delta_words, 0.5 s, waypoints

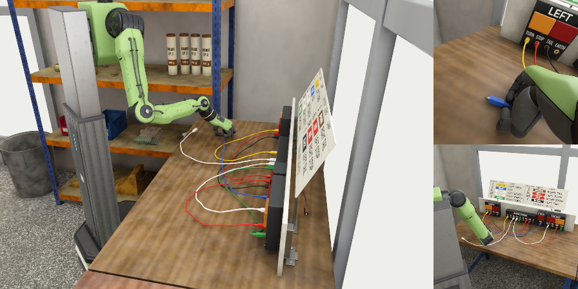R 39 702 1526, 5 96 27, 99 0 -16, 7, tips 17 31 106, 18 63 108, 6 43 74, -10 40 66. Base. Camera 697, 0 44 90, 100 0 0

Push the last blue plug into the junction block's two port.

R left 1 down 1 near 1 tipaway 0 close 7t500505500i500495500m500500499r500500499 B500500500
